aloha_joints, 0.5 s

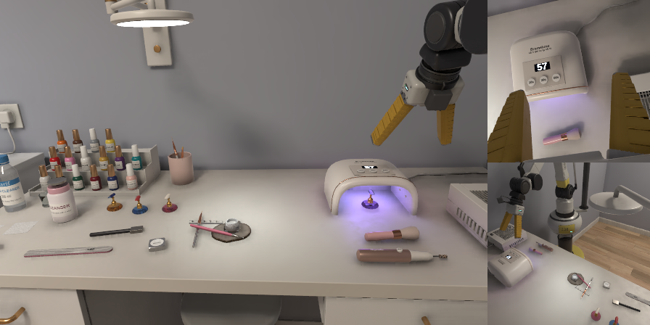R joints 35 16 128 -6 61 12, 516 -364 176, 36 -35 -87, -71 -71 -1, 111. Torso joints 6. Camera 210 339 379, 74 -59 -32, -64 -77 -5
[0.606, 0.286, 2.227, -0.097, 1.057, 0.207, 1.00, 0.006]

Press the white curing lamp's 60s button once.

done
